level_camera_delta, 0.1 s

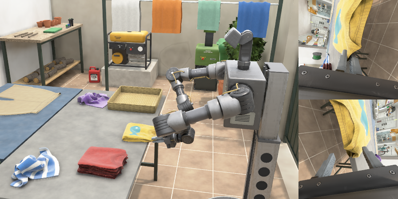R 82 915 1786, -91 41 2, -41 -91 8, 72. L 41 907 1648, -90 31 30, 31 95 -6, 9. Base. Camera 923, 1 37 93, 100 -1 0

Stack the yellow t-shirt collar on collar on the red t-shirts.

R489495503503500509500 L500500500500500500499 B500500500
